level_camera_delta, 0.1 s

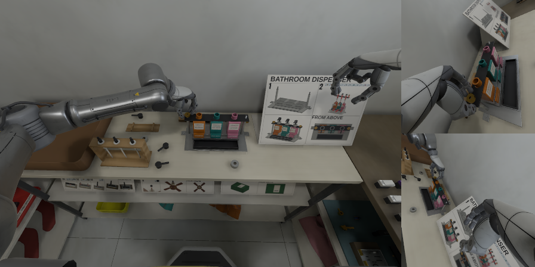R 423 324 410, 0 100 0, -55 0 83, 36, tips 14 24 134, 26 77 136, 7 77 135, -11 43 71. L -59 520 533, 0 100 -1, -74 0 -67, 27, tips 15 -28 134, 26 -72 135, 6 -72 135, -11 -46 63. Base. Head 1 51. Camera 652, 0 78 63, 100 0 0

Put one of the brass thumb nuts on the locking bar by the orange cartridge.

R500500500500500500501t500501500i500500500m501499500r500500500 L502501499501457500501t501500500i500499500m500499500r500501506 B500500500
